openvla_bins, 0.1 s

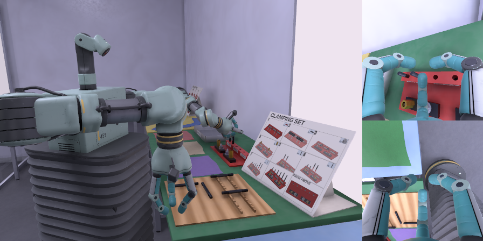R -19 202 633, 4 98 20, -91 -5 41, 25, tips 0 -21 147, 18 11 147, -18 10 147. L 303 58 1433, 75 29 59, 55 20 -81, 27, tips 0 22 132, 18 -11 133, -18 -11 132. Base. Camera 486, -3 -98 -20

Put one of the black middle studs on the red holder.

128 128 128 128 128 128 46 128 128 128 128 128 128 128 128 128 126 132 115 124 130 139 49 128 128 128 128 128 128 128 128 128 128 128 128
